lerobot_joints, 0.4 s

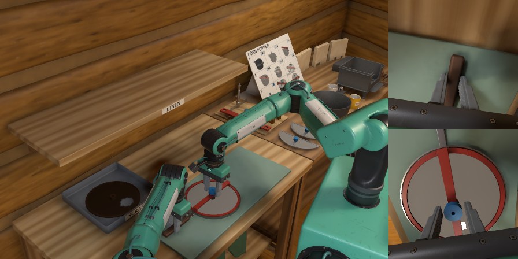R joints 101 46 -108 112 -86 79 -15, 533 -208 54, -1 0 -100, 98 -19 -1, 39. L joints 83 16 -88 92 83 -90 -27, 575 -9 29, 0 0 -100, 98 -20 0, 21. Torso joints 527. Base. Camera 47 826 1010, 41 -75 -52, -87 -49 1
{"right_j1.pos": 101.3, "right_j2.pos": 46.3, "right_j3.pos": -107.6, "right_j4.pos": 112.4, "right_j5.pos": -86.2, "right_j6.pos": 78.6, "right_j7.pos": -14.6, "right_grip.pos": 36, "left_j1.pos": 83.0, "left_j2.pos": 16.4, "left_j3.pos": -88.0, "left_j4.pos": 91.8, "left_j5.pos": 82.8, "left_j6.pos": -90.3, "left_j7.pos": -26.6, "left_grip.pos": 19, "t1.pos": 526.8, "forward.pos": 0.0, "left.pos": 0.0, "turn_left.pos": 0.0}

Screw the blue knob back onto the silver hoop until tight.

{"right_j1.pos": 101.0, "right_j2.pos": 46.4, "right_j3.pos": -107.0, "right_j4.pos": 112.6, "right_j5.pos": -86.5, "right_j6.pos": 79.1, "right_j7.pos": -69.7, "right_grip.pos": 36, "left_j1.pos": 83.0, "left_j2.pos": 16.4, "left_j3.pos": -88.0, "left_j4.pos": 91.8, "left_j5.pos": 82.9, "left_j6.pos": -90.3, "left_j7.pos": -26.6, "left_grip.pos": 11, "t1.pos": 525.5, "forward.pos": 0.0, "left.pos": 0.0, "turn_left.pos": 0.0}
